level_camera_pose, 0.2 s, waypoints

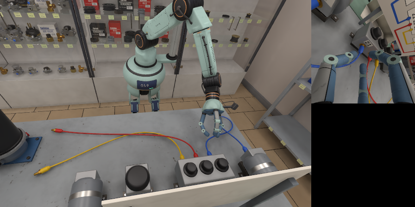R 281 515 382, -7 47 -88, -90 -41 -14, 30, tips 0 -23 147, 20 12 147, -19 11 146. Base. Camera 1480, 5 68 73, 100 -7 0
R570629345493547412410459486030t500500500i500500500m500500500 B500500500

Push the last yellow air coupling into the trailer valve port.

R557628344487548413409459491030i501500500
